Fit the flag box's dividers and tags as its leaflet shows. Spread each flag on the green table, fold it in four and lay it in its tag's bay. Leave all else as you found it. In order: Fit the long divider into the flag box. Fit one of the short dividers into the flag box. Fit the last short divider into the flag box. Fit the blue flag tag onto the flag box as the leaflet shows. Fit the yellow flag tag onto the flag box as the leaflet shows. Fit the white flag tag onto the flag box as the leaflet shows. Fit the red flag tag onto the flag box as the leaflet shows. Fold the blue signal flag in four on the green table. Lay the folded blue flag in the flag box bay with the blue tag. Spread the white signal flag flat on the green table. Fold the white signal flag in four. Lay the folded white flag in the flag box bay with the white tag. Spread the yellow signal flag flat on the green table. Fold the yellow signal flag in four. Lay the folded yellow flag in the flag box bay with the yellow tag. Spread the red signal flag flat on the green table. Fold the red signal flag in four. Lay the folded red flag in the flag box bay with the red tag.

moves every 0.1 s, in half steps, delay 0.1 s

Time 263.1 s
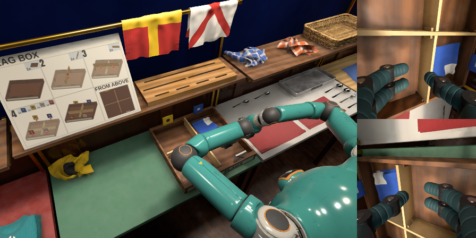C545 R585719448472587542542550425020t500481645i512518647m488518647e675675441 L557719432478587545457450575020t500519645i512481647m488482647e509660362

hold
hold
hold
hold
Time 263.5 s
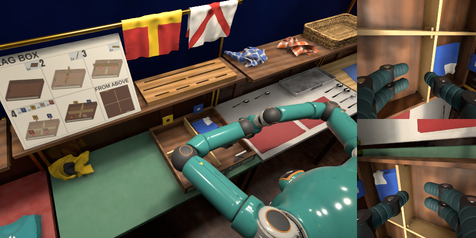C545 R585719448472587542542550425020t500481645i512518647m488518647e675675441 L557719432478587545457450575020t500519645i512481647m488482647e509660362

R503478501505500502500t500493500i500507500m500507500 L497478499506500504500t500507500i500494500m500493500
R504456505513500506500t500485500i500515500m500515500 L492456497512500508500t500515500i500486500m500485500
R507434506520502507500 L488434496517498511500
R509424507523502510500 L487424494520498512500
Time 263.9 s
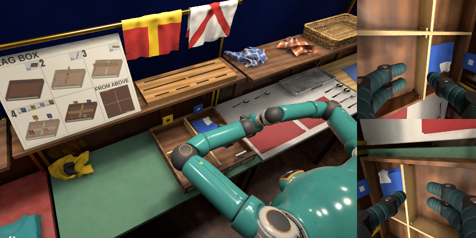C545 R586712449470583547541556428039t500471646i512527647m488527647e676672441 L556712431475583550459444572039t500529645i512473647m488473647e508656361

R510414509524502512500 L485412495523498515500
R511410511524502512500 L484410493523498515500
R508408510524502512500 L485408495523500515500
R510410509526502511500 L483410496525498516500
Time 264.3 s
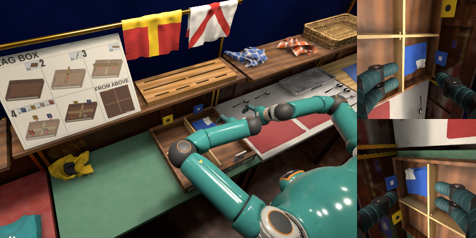C545 R588693451464570561534571439050t500466645i512533647m488533647e679664442 L553693431467570563465429561049t500534645i512467647m488467647e506646358

R510410509527500513500 L483410496525498516500
R508412510527500513500 L483412496524498517500
R503420514527502513500 L486420501525498514500
R495432515525502514500 L487430510525500514500
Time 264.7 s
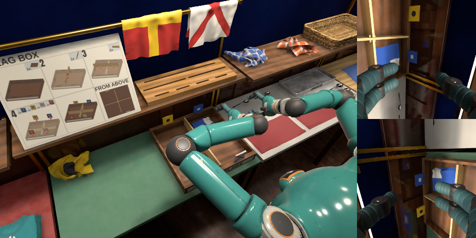C545 R590674453458553574526585454050t500466645i512533647m488533647e681656441 L549674430459553574474415546049t500534645i512467647m488467647e505638355

R492440518525500514500 L486438514525500516500
R490440519527500515500 L485440517527498515500
R490440519527500515500 L487440516527500515500
R490440519527500513500 L487440516525500516500
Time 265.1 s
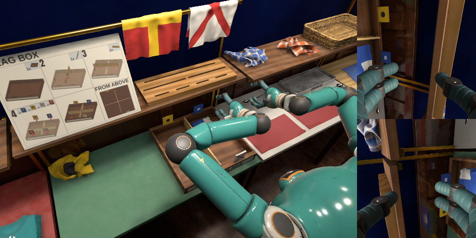C545 R588660457454533582516594471050t500466645i512533647m488533647e681654441 L546659434454533582483406529049t500534645i512467647m488467647e505634353

R491440521527500513500 L487442516525500516500
R490442519527500515500 L488442518527500515500
R490442519527500515500 L488440518527500515500e500486494
R488442520525500516500 L485440517527500515500e502484493
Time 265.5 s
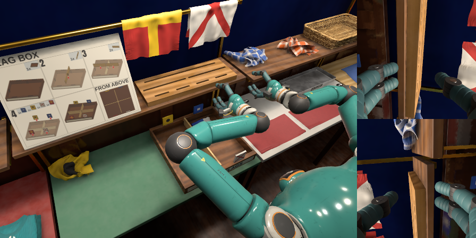C545 R586646461451511587506599490050t500466645i512533647m488533647e681653441 L543646437451511587494401510049t500534645i512467647m488467647e505632352

R490444523525500516500 L484442519527500515500
R487448527527500515500 L483450524525500514500
R480460538527500513500 L480460536525500514500
R474470549527500513500 L473470547527500515500
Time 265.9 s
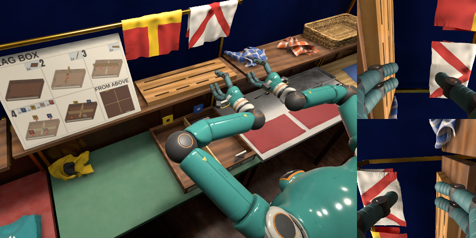C545 R583634467451489587495599510050t500466645i512533647m488533647e681653441 L539634442451489587505401490049t500534645i512467647m488467647e505631352

R470478555527500515500 L469478553527500515500
R470478555525500516500 L469478553525500516500
R472478549525500514500 L474478549523500515500
R476478544522498513500 L476482544521500511500
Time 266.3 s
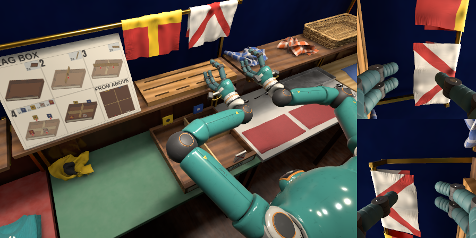C545 R577628478454468583484595528050t500466645i512533647m488533647e676659442 L533628453453467582516406471050t500534645i512467647m488467647e506635355

R481484535517498511500 L479486534516500509500e510510515
R486490525513500506500 L484488525512500508500e508504510
R492494514508500503500 L492492514508500505500e504502505
hold
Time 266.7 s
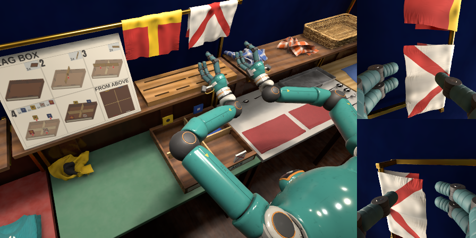C545 R573624485456455578478589540050t500466645i512533647m488533647e673661442 L529624460456455578522411461050t500534645i512467647m488467647e508637358

hold
hold
R493496505 L494498507
R484494513503500501500 L487498516503500501500
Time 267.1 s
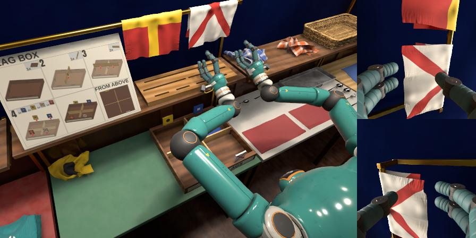C545 R573624485456454577478589540050t500466645i512533647m488533647e672661442 L529624460456454577523411460050t500534645i512467647m488467647e508637358

R474490521505500502500 L480498525505500502500
R467488526506500504500 L474498532505500502500
R465486526506500504500 L473496534506500504500
R465486526505500502500 L474496532506500504500
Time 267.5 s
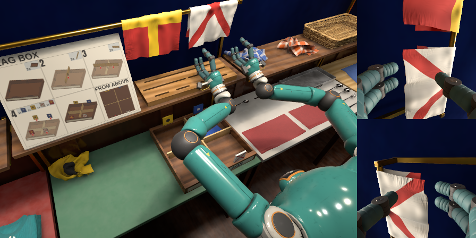C545 R567622490457451576476587543050t500466645i512533647m488533647e665662443 L525623466457451575524413457050t500534645i512467647m488467647e510639360

R468484527505500502500 L474494532
R470482527505500502500 L476488533503500503500
R475478529 L480484531
R479474529501500502500e473478497 L481482529
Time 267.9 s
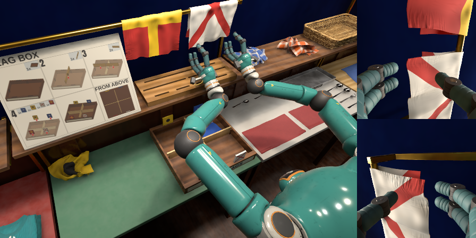C545 R560618495458447574474585546050t500466645i512533647m488533647e657661442 L519621473458447574526415454050t500534645i512467647m488467647e513641363

R487476522e480480497 L487480522
R491486514 L491486514
R497492508 L496492506
hold
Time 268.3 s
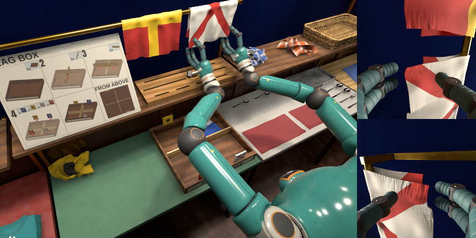C545 R557614500459447574474585547050t500466645i512533647m488533647e653658441 L517618477458447574526415454050t500534645i512467647m488467647e514640365

hold
L500500500
Rt500504500i500496500m500496500 Lt500496500i500505500m500505500
Rt500505500i500495500m500495500 Lt500495500
Rt500505500i500495500m500495500 Lt500495500i500505500m500506500
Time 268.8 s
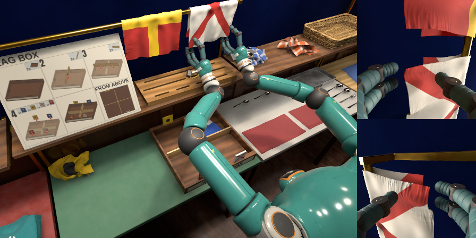C545 R557614500459447574474585546047t500468645i512531647m488531647e653658441 L517618478458447574526415454046t500532645i512469647m488469647e514640365

Rt500505500i500495500m500495500 Lt500495500i500506500m500506500
Rt500505500i500495500m500495500 Lt500495500i500506500m500506500
Rt500505500i500494500m500495500 Lt500495500i500506500m500506500
Rt500505500i500494500m500495500 Lt500495500i500506500m500506500
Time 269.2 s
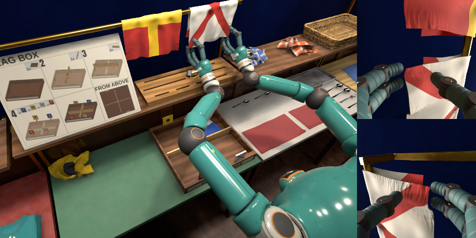C545 R557614500459447574474585546035t500474645i512525647m488525647e654658441 L517618478458447574526415454033t500526645i512476647m488476647e514640365

Rt500505500i500494500m500495500 Lt500495500i500506500m500506500
Rt500505500i500494500m500495500 Lt500495500i500506500m500506500
Rt500505500i500494500m500495500 Lt500495500i500506500m500506500
Rt500505500i500494500m500495500 Lt500495500i500506500m500506500
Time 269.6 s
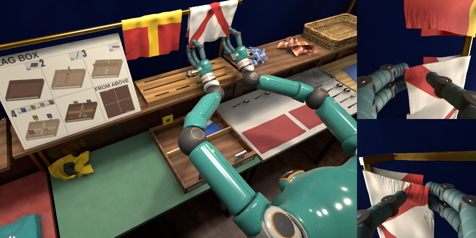C545 R557614500459447574474585546022t500480645i512518647m488520647e654658441 L517618478458447574526415454020t500520645i512483647m488483647e514640365

Rt500505500i500494500m500495500 Lt500495500i500506500m500506500
Rt500505500i500494500m500495500 Lt500495500i500506500m500506500
Rt500505500i500494500m500495500 Lt500495500i500506499m500506499
Rt500505500i500494500m500495500 Lt500495500i500506499m500506499
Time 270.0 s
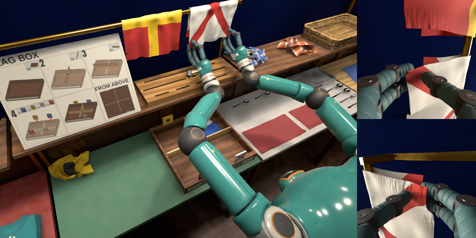C545 R557614500459447574474585546010t500486645i512511647m488514647e654658441 L517618478458447574526415454006t500514645i512490647m488490647e514640365

Rt500505500i500494500m500495500 Lt500495500i500506500m500506500
Rt500505500i500494500m500495500 Lt500495500
Rt500505500i500494500m500495500 Lt500495500i500505500m500505500
Rt500505500i500495499m500494500 Lt500495500i500505500
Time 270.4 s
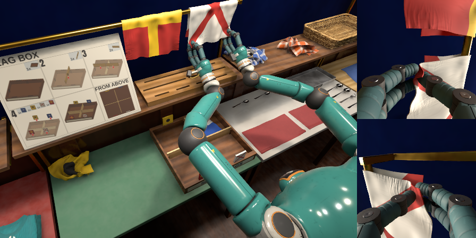C545 R557614500459447574474585546000t500492646i512505647m488508647e654658441 L517618478458447574526415454000t500509646i512495647m488495647e514640365

Rt500506500i500495499m500494500 Lt500494499m500505499
Rt500502499m500493499 Lt500488494i500510495m500511495
Rt500513493i500487494m500490495 Lt500477487i500519490m500520490
Rt500524486i500479489m500482490 Lt500470480i500525485m500526485
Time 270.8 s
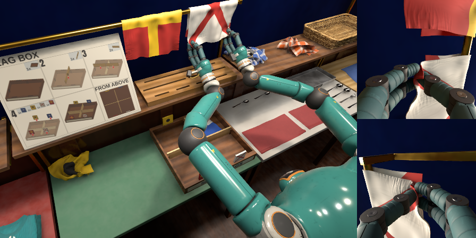C545 R557614500459447574474585546000t500492647i512505649m488505648e654658441 L517618478458447574526415454000t500507646i512497648m488496648e514640365

Rt500531480i500474485m500476486 Lt500471482i500523486
Rm500477487 Lm500524486
Rt500528482
hold
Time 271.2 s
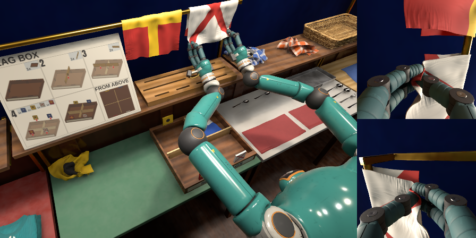C545 R557614500459447574474585546000t500496645i512502647m488503647e654658441 L517618478458447574526415454000t500505645i512501646m488498647e514640365

hold
hold
hold
hold
R506494489499500498500 L506490489
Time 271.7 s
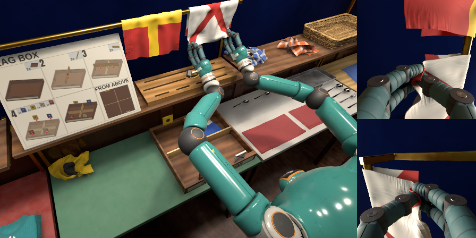C545 R557614500459447574474585546000t500496645i512502647m488503647e654658441 L517618478458447574526415454000t500505645i512501646m488498647e514640365

R513488478497500499500 L512480476497500499500
R521480466497500499500 L518470463e484468476
R525476460497500497500 L522468457497500497500
R528472457495500498500 L525466454
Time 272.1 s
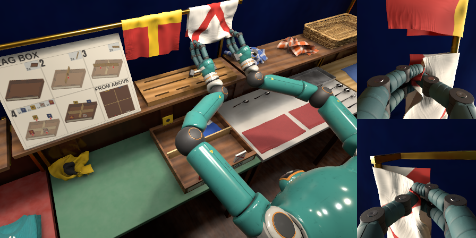C545 R561610494458449575475586545000t500496645i512502647m488503647e659655442 L520613471457449575525414456000t500505645i512501646m488498647e511635360

R527472453495500498500 L524466452497500497500i500520488
R527472453497500497500 L524464450495500498500
R529472452497500497500 L525462449495500498500
R527470453495500498500 L526460451495500498500
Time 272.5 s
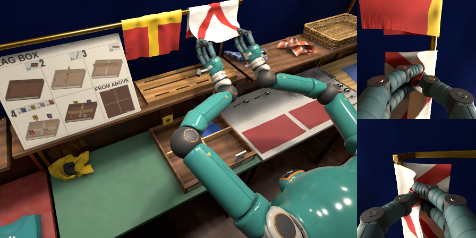C545 R567604484457452576477588542000t500496645i512502647m488503647e665651442 L525605460457452576523412459000t500505645i512501646m488498647e508629354

R525466454493500498500 L525460454495500498500e495460470
R526464456492500497500 L523460455494500496500
R525462454494500496500 L523462455494500496500
R525458454494500496500 L523460455494500496500
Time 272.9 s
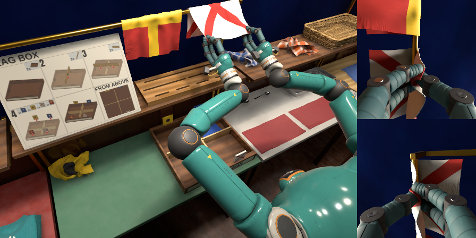C545 R573597474456457579479590538000t500496645i512502647m488503647e669645442 L531597450456457579521410463000t500506645i512501646m488498647e507621348

R523462455492500497500 L523460455492500495500
R523460455492500497500 L523460455492500495500
R523460455492500497500 L523460455494500496500
R523460455492500497500e506458489 L523460455494500496500
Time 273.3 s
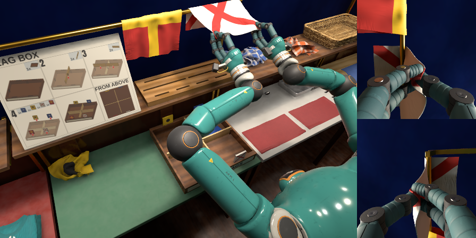C545 R578588464454463581482593532000t500496645i512502647m488503647e670637440 L536589440454463581518407468000t500506645i512501646m488498647e507614342

R523462455492500495500 L523460455492500497500
R525462454492500495500 L524464452492500495500
R524468452490500495500 L522468451489500494500
R523472448486500492500 L523470448486500492500
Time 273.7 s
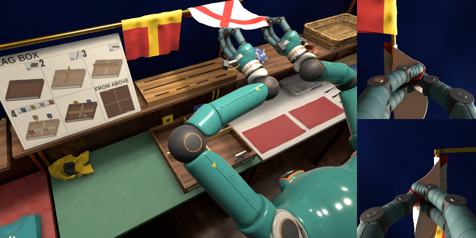C545 R584580453453471583486596525000t500496645i512502647m488503647e671629437 L541580429453472584514404475000t500506645i512501646m488498647e509608337

R521476445486500491500 L522476446486500492500
R520480447486500492500 L523480448486500492500m500523487e510470470
R519484454486500492500 L519484454486500492500e511472472
R514486465489500494500 L516486464489500494500
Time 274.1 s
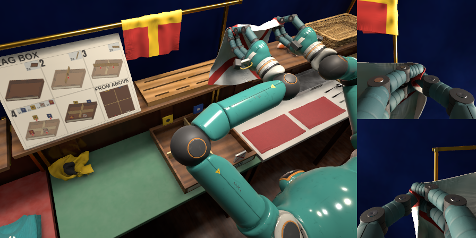C545 R587577443451482585491598516000t500496645i512502647m488503647e669620434 L545577419452481586509402484000t500506645i512501646m488498647e511602331

R511490474492500495500 L511490474492500495500
R506496487 L504496488
hold
L500500500
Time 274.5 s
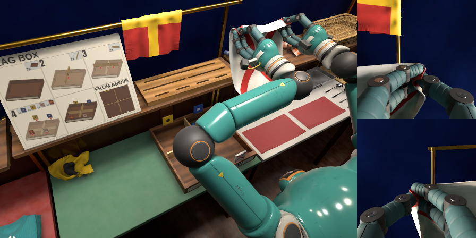C545 R589576439451486586494599513000t500496645i512501647m488503647e669617433 L547576415451486586507401488000t500506645i512501646m488498647e511600329

hold
hold
hold
hold
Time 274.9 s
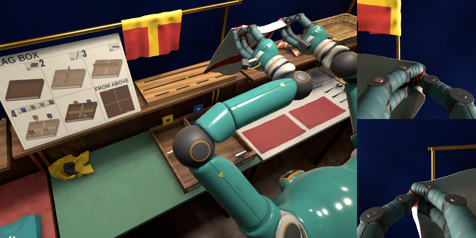C545 R589575439451486586493599513000t500496645i512501647m488503647e669617433 L547576415451486586507401488000t500506645i512501646m488498647e511600329

hold
hold
hold
hold
